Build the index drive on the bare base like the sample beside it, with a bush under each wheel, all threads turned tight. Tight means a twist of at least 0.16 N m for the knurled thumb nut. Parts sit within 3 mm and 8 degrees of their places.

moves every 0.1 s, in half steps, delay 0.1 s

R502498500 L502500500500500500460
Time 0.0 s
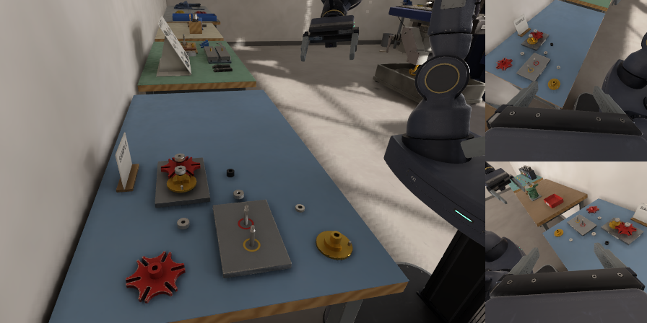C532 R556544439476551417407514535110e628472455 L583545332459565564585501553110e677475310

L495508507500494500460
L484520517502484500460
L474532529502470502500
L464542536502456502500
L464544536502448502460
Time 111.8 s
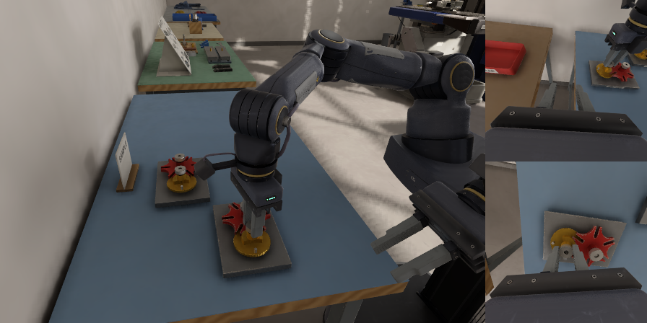C532 R509604348500600500481500598025e548537415 L553586315420558485481499598038e627480307

R502500500500618500500e501498496
R502500500500620500500
R502500498500620500500
R502500498500618500500
R502500498500618500500
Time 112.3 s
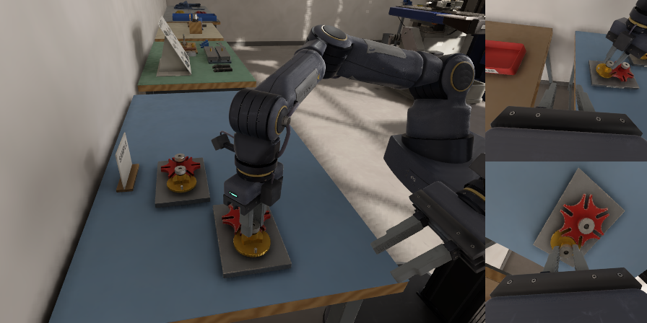C532 R509604348500600500572500570025e548535415 L553586315420558485481499598038e627480307

R502500498500618500500
R502500498500616500500
R500500498500598500500
R500500498500574500500
R500500498500544502500
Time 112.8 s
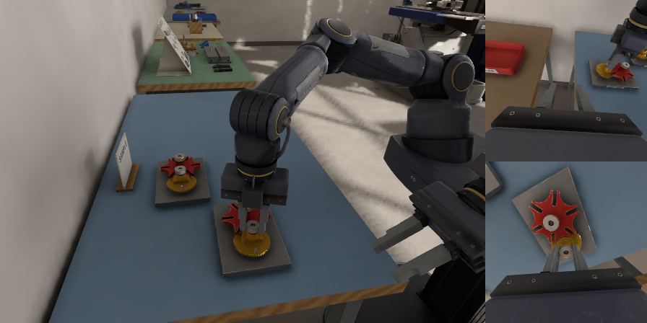C532 R509604348500600500598500478025e549532414 L553586315420558485481499598038e627480307

hold
R500500498500502500500
hold
hold
R502498500500500500500
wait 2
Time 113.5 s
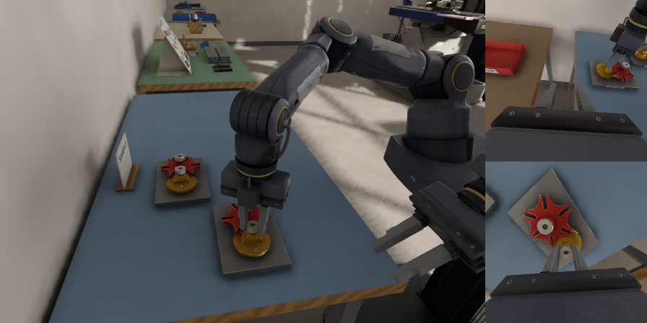C532 R509604348500600501594500465025e549532413 L553586315420558485481499598038e627480307

hold
R502498500500500500500
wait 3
R502498500500500500510
R502498500500496500500
R500498498498492500500
R500500498498484500500
R500500500500472500500
R502500502500454500500
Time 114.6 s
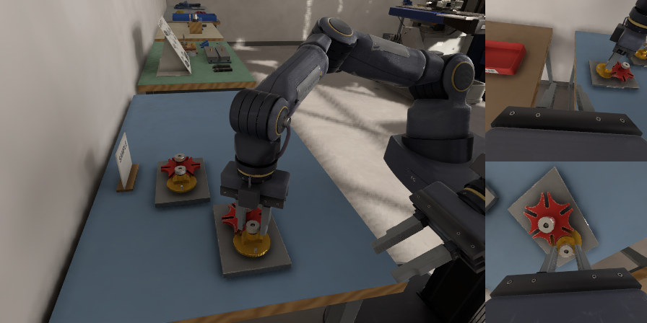C532 R509604347500600500596500471035e549532413 L553586315420558485481499598038e627480307

R502498502500436500500
R502498502500412500500
R502498502500396500500
R502498502500388500500
R502498500500388500500
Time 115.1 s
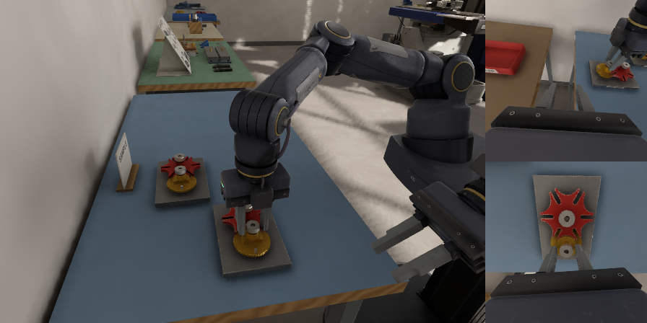C532 R509604347500600500592500538035e549534414 L553586315420558485481499598038e627480307

R502498500500386500500
R502500500500386500500
R502500500500384500500
R502498502500388500500
R502498502500404500500
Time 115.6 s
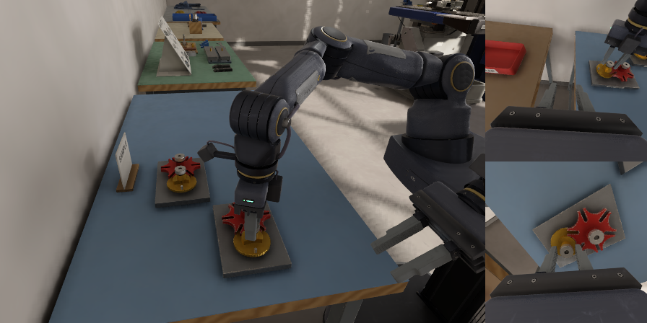C532 R509604347500600501512499599035e548536415 L553586315420558485481499598038e627480307

R502498502500426500500
R502498500498458500500
R502498500498486500500
hold
hold
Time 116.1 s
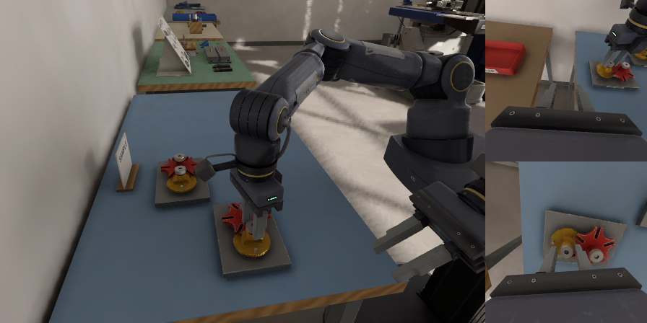C532 R509604347500600500457500590035e548537415 L553586315420558485481499598038e627480307

R502498502500504500479
R503498505500506500500
R503498505500516500500
R502500502500526502500
R502498500502542502500
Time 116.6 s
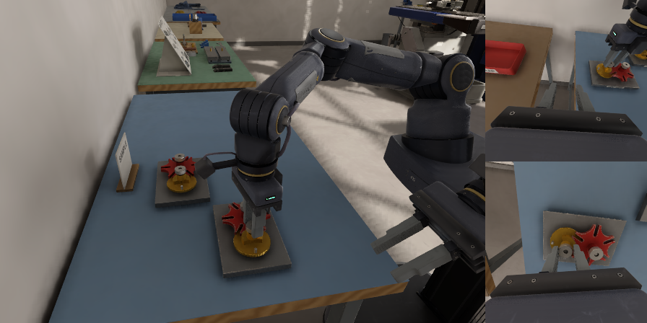C532 R509604348500600500465500594026e548537416 L553586315420558485481499598038e627480307

R500498502502556500500
R500498502500566500500
R500500502500570500500
R500498502500562500500
R502498502500550500500
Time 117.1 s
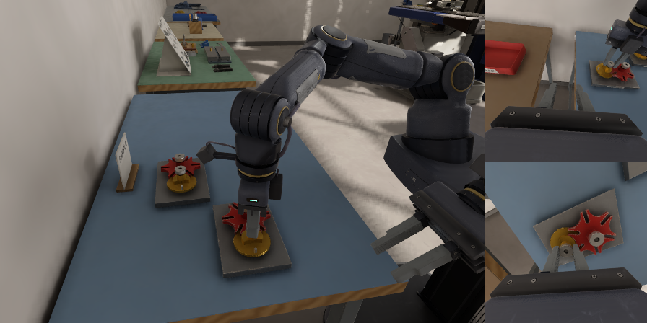C532 R509604348500600500519500598026e548535415 L553586315420558485481499598038e627480307

R502498502500542500500
R502498502500542500500e498506498
R502498502500542500500
R502498502500540500500
R501498504500532500500
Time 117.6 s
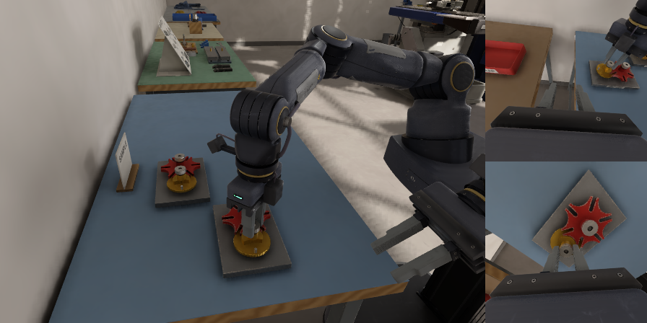C532 R509604348500600500556500583026e548535415 L553586315420558485481499598038e627480307

R501498504500522502500
R502498502500496500500
hold
hold
hold
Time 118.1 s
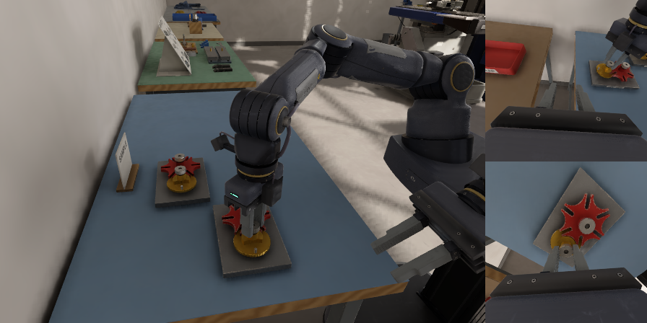C532 R509604348500600500561500579026e548535415 L553586315420558485481499598038e627480307

hold
R502498500500500500520
hold
hold
hold
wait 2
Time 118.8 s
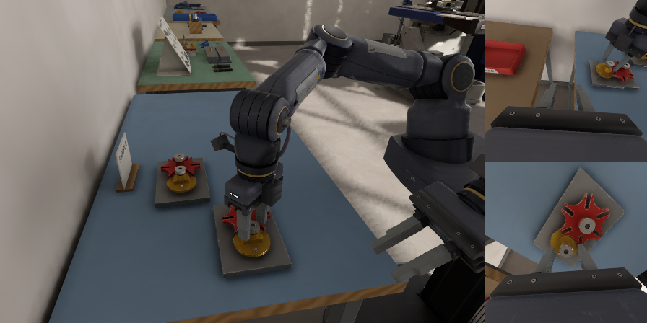C532 R509604348500600500561500579046e548535415 L553586315420558485481499598038e627480307

R502496502
R502482502
R504464503500498500500
R509442506500492500500
R516428513500486502500
R531430527500468500500
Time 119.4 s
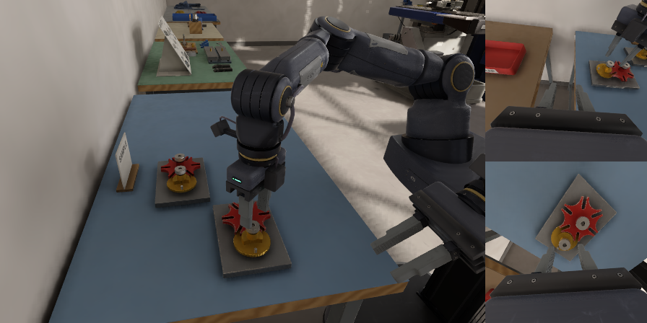C532 R510595348500600500558500581046e549531416 L553586315420558485481499598038e627480307

R545436542500452500500
R544450544500452500500
R541458539500456500500
R531470529500466498500
R521480518500478498500
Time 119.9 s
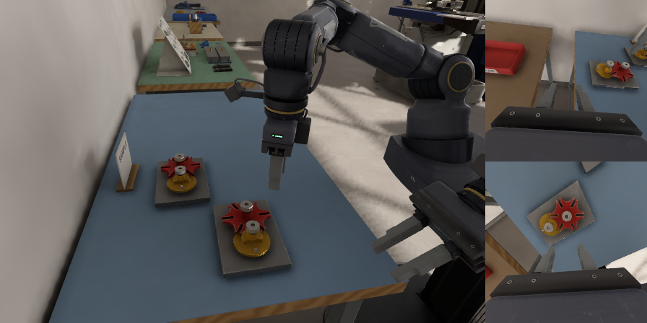C532 R520580358500600500522500597046e551520429 L553586315420558485481499598038e627480307

R511492508500490500500
R505496503
hold
hold
hold
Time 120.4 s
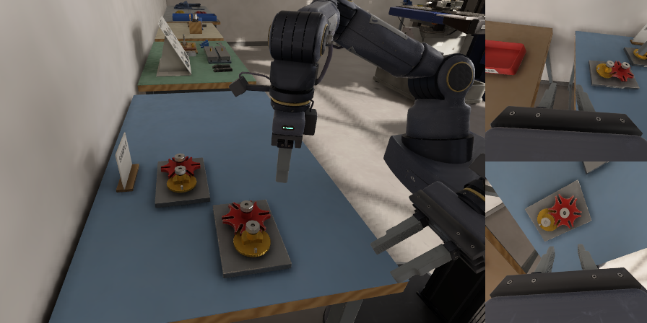C532 R522579359500600500516500599046e552518432 L553586315420558485481499598038e627480307

hold
hold
hold
hold
hold
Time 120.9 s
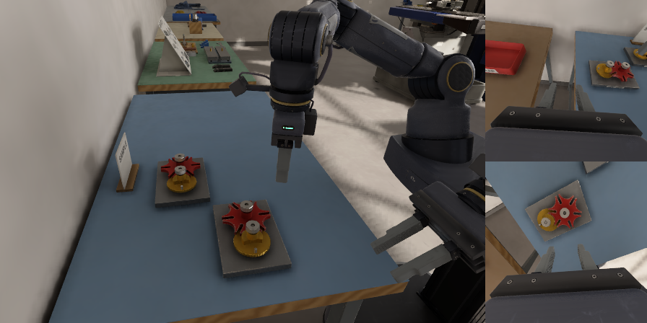C532 R522579359500600500516500599046e552518432 L553586315420558485481499598038e627480307

done
